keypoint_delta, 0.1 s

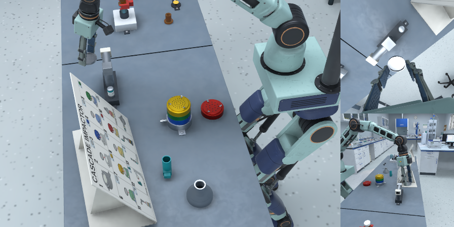R -326 1107 1281, -20 98 7, -33 0 -94, 56. Base. Camera 2068, -3 74 67, 100 3 0

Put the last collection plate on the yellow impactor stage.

R543479477493500489509500503 B500500500
